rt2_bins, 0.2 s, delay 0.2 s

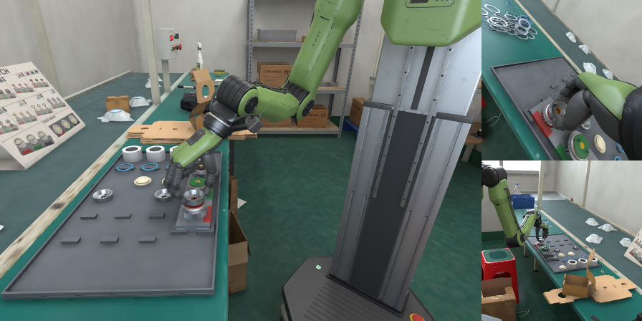R 482 -286 834, 2 -1 -100, 91 -41 2, 38, tips 14 20 124, 24 73 125, 6 73 125, -11 43 56. Base. Camera 813 109 1150, -70 -57 -43, -63 77 1

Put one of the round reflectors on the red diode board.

0 128 128 128 128 128 128 148 127 123 128 128 131 128 128 131 128 128 128 128 128 128 128
